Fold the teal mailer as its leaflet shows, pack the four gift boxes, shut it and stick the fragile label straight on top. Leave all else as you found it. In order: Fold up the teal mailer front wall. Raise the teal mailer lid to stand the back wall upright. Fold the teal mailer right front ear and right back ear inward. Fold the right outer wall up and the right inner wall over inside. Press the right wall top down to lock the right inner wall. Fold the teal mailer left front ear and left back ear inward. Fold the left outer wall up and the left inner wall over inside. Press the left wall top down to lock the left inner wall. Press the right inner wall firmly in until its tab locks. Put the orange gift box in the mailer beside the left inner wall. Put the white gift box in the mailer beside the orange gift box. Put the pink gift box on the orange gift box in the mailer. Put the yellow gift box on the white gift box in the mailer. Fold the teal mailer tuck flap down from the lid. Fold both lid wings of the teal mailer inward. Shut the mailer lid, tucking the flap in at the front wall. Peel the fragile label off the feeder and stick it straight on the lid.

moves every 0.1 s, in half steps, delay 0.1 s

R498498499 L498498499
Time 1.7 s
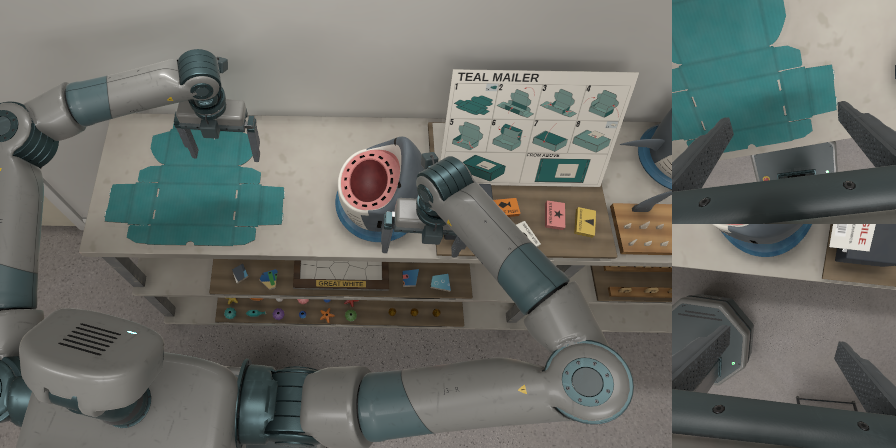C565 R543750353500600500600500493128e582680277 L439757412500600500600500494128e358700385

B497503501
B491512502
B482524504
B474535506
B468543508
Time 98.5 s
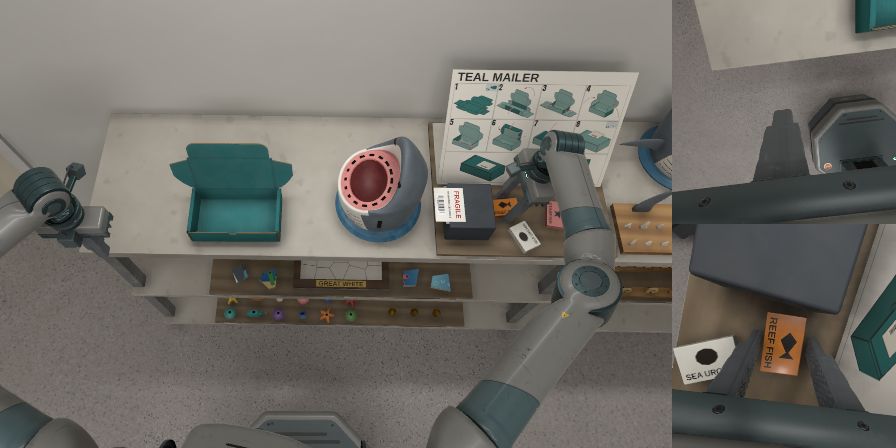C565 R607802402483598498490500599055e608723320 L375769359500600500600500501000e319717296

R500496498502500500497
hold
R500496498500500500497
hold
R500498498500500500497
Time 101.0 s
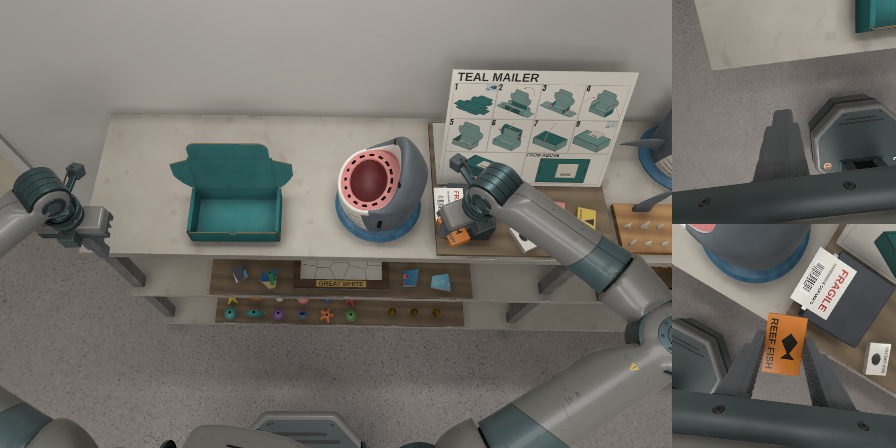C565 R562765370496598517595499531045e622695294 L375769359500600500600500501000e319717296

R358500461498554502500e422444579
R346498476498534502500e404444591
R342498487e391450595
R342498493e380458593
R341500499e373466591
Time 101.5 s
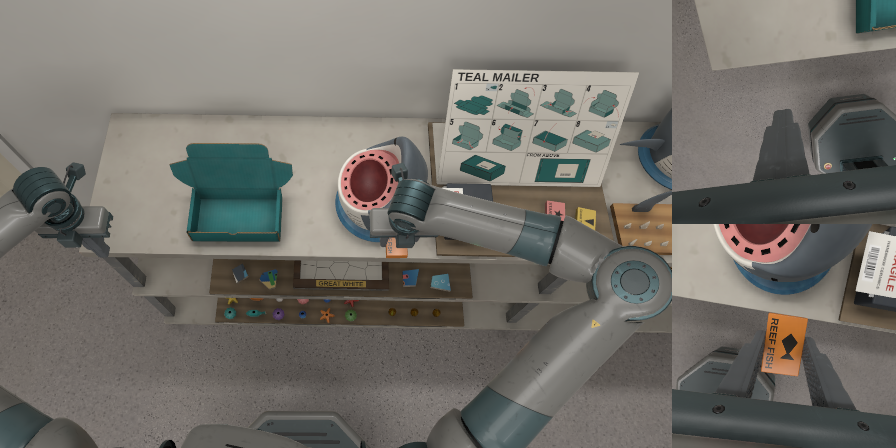C565 R529765364501598517600499500045e605683311 L375769359500600500600500501000e319717296

R342502503500500502500e366474586
R342506513e361484581
R345512523e358496575
R350520536e357510569
R354526547e358524565
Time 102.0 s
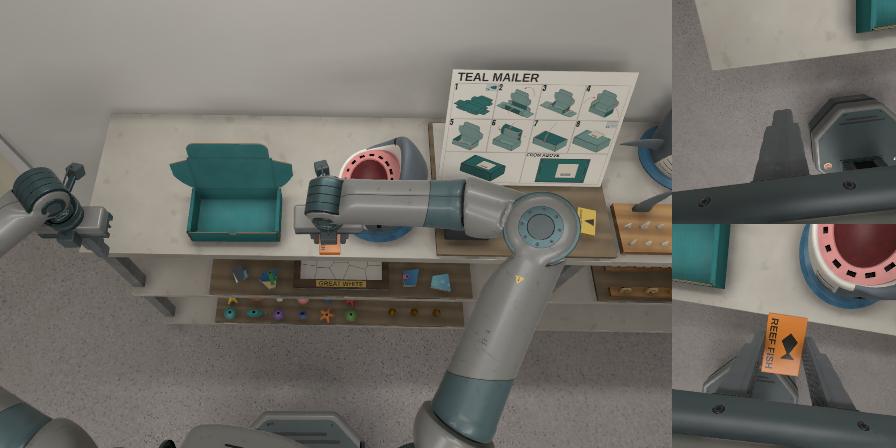C565 R494767367501599517600499500045e575676329 L375769359500600500600500501000e319717296

R358530557e358534557
R359532561e357542551
R362532562e357548541
R362532564e356554533
R362532564e354560523
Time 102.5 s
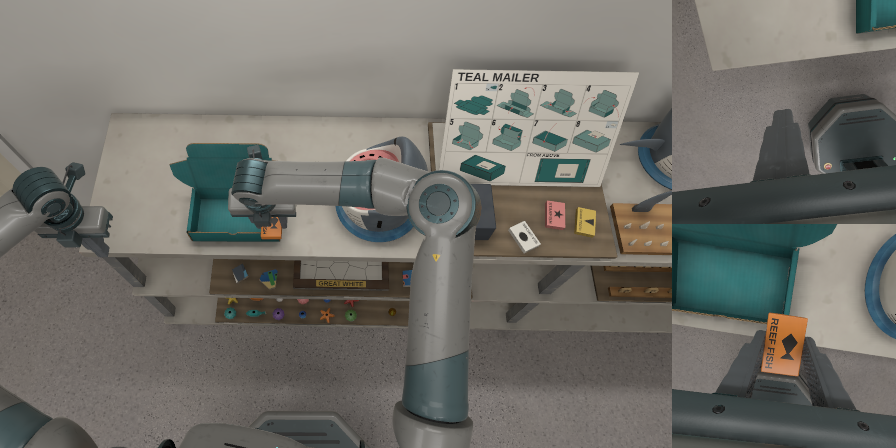C565 R462774380501599516600499500045e542683342 L375769359500600500600500501000e319717296

R362532566e350570516
R368542563e351582507
R375556560e351592497
R405554546e378580492
R448534527
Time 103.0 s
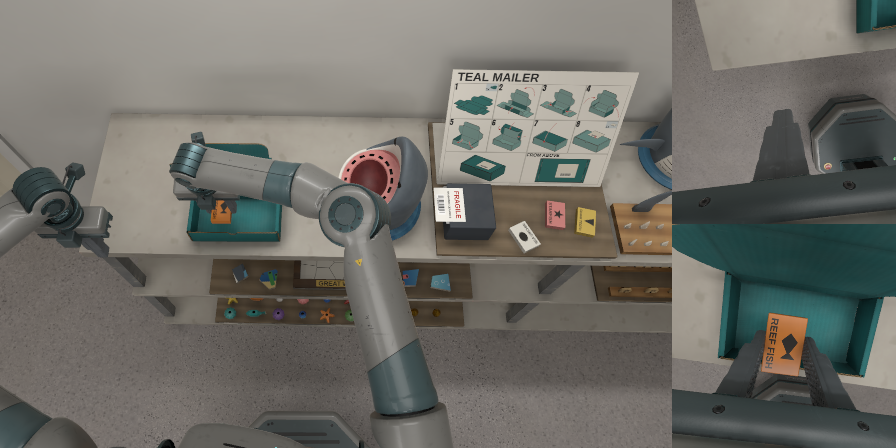C565 R431784393501599516600499500045e509698345 L375769359500600500600500501000e319717296

R484510513
hold
hold
hold
hold
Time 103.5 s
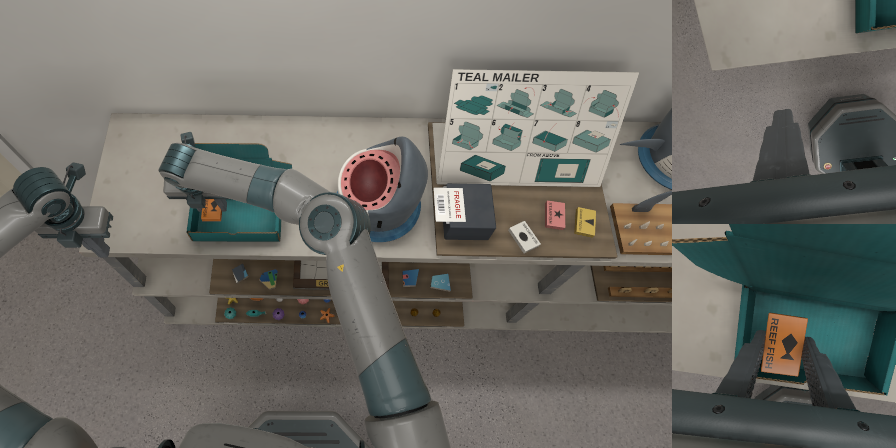C565 R427787396500598517600500500045e500704344 L375769359500600500600500501000e320717296

hold
R506496499
hold
hold
hold
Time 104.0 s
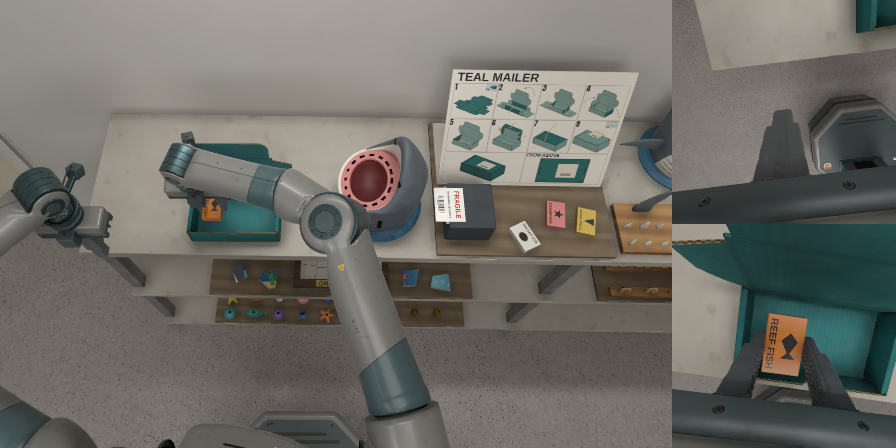C565 R427787396500598518600500500045e501704344 L375769359501600500600499501000e319717296

hold
R502526498
R504554497
R504578497
R504578497
R502562498e484540501
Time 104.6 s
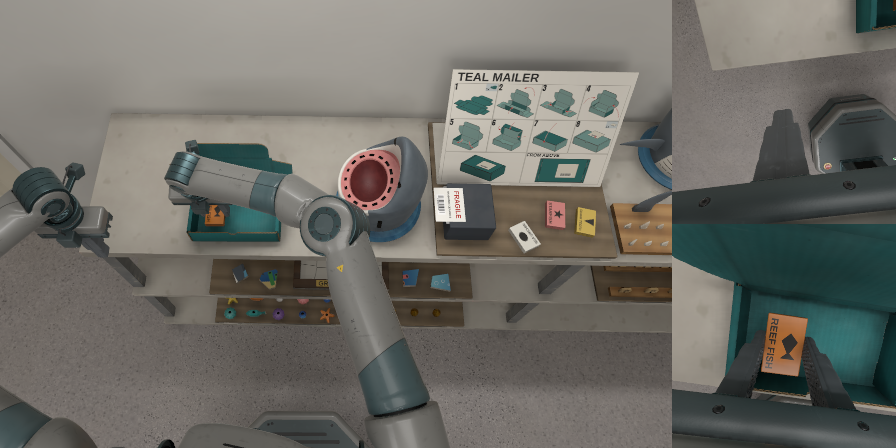C565 R427797396500598517600500500045e501709345 L375769359501600500600499501000e319717296

R502540498
R502520498
R501506496500500500506
hold
hold
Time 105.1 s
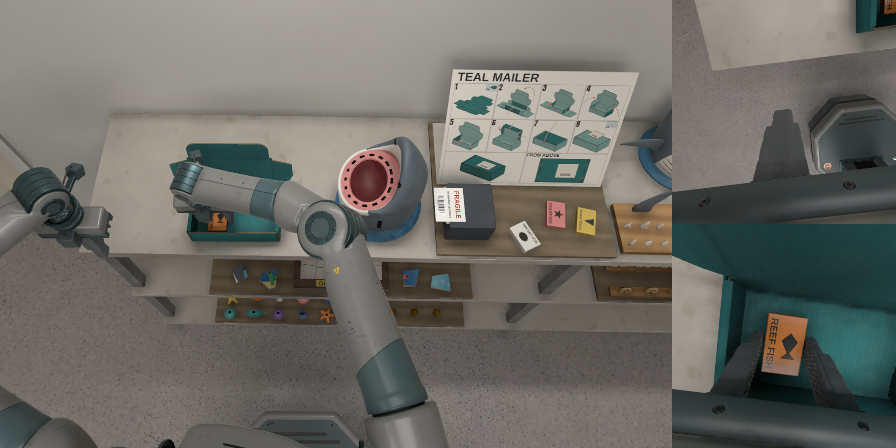C565 R427804396500598517600500500051e499714345 L375769359501600500600499501000e319717296

hold
R502496498
R502484498
R502466498
R502436500
R509412494
R543402479e551430502
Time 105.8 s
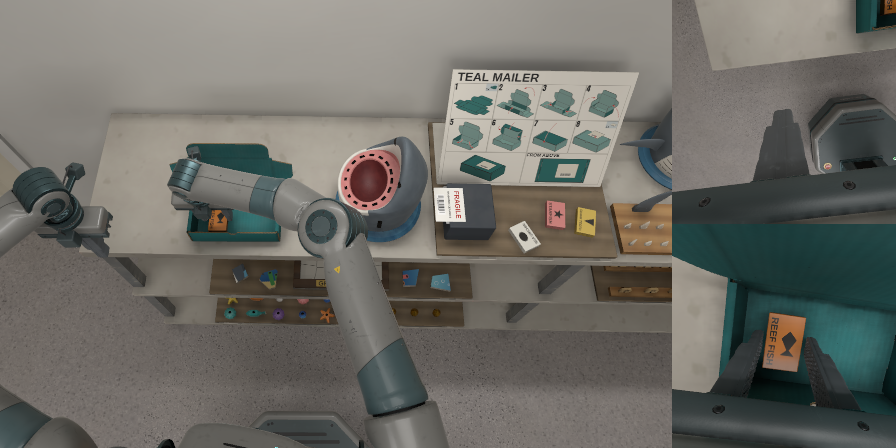C565 R427799396500598517600500500051e500711345 L375769359501600500600499501000e319717296

R584410461e595412505
R624438445
R644468434
R653488429e655452498
R656496426e651458488
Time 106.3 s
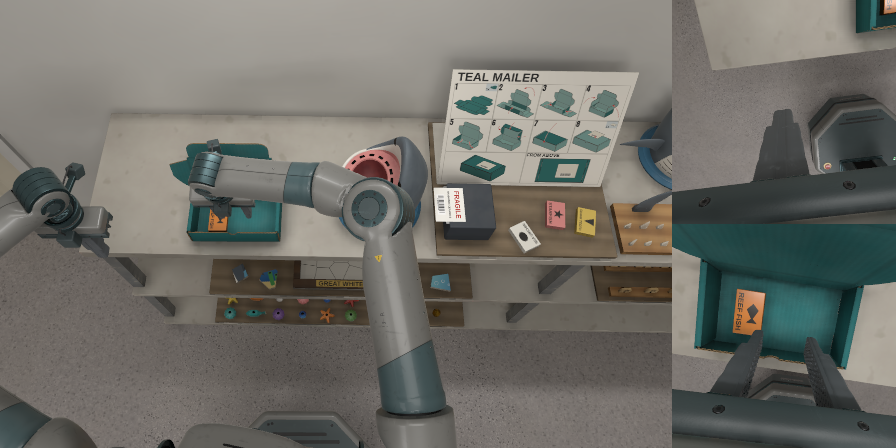C565 R445783388500598518600500500051e522693345 L375769359501600500600499501000e319717296

R656496426e649462478
R656498426498500500535e647470471
R657498430e647478462
R660498433e648486454
R662498443e648496446
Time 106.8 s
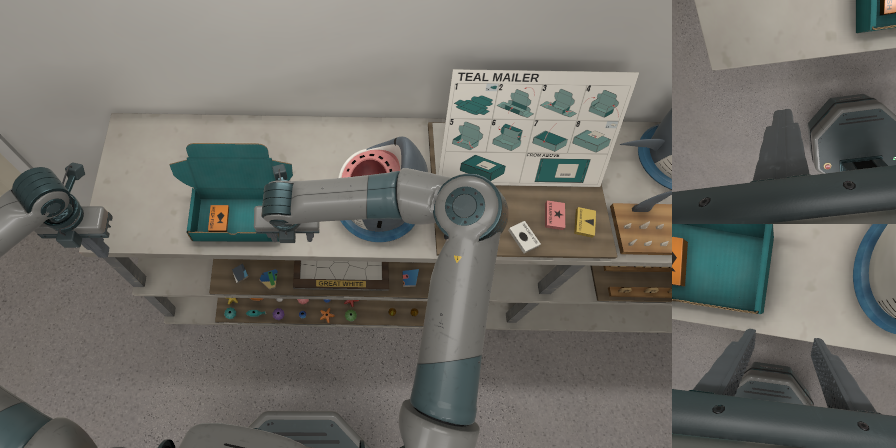C565 R479782372499598519600501501084e556684340 L375769359501600500600499501000e319717296

R664500455e649508438
R667500471e647514428
R670502484e643522418
R672500492e637526409
R673500496500502498500
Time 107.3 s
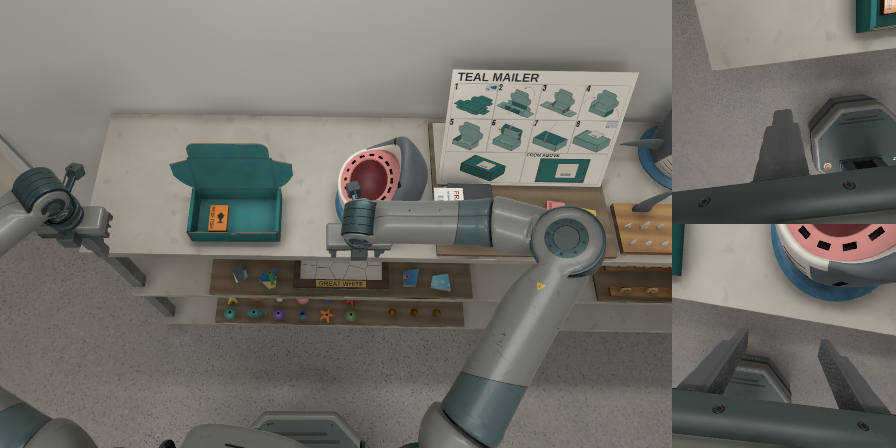C565 R515782364499598518600501501086e590685325 L375769359501600500600499501000e319717296

R669500499500508498500e625556402
R669502499500516498500e613566402
R670506503500534498500e595560405
R670506505500552498500e578560413
R671508507500568498500e562560424
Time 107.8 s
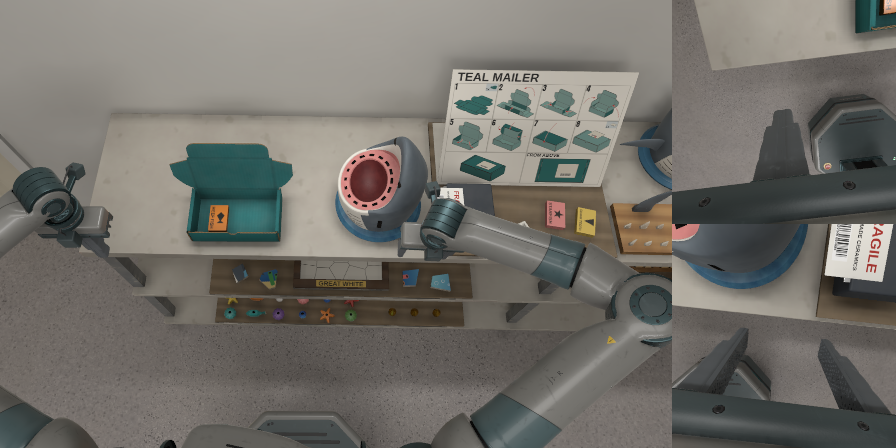C565 R553783364501598518600501491086e618696302 L375769359501600500600499501000e319717296

R673510508500580498500e550552433
R673510508500584498500e536536444
R671510511500586498500e526526456
R665514520500586498500e515520475
R656520534500582498500e502510500
